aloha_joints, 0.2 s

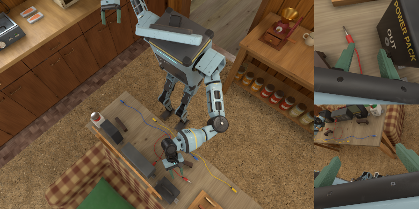R joints 88 122 -19 123 -31 79 12, 229 -369 447, 58 48 -66, 35 -88 -33, 110. L joints 80 48 -60 82 -147 97 86, 597 479 80, 28 55 -79, 89 -46 0, 46. Torso joints 480. Base. Camera 765 553 1308, -31 -34 -89, -67 74 -5
[1.396, 0.846, -1.039, 1.439, -2.559, 1.689, 1.503, 0.42, 1.535, 2.134, -0.340, 2.140, -0.547, 1.375, 0.210, 1.00, 0.480, 0.000, 0.000, 0.000]

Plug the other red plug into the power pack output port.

[1.464, 0.831, -1.124, 1.330, -2.523, 1.714, 1.615, 0.45, 1.534, 2.133, -0.342, 2.141, -0.548, 1.374, 0.210, 1.00, 0.480, 0.000, 0.000, 0.000]
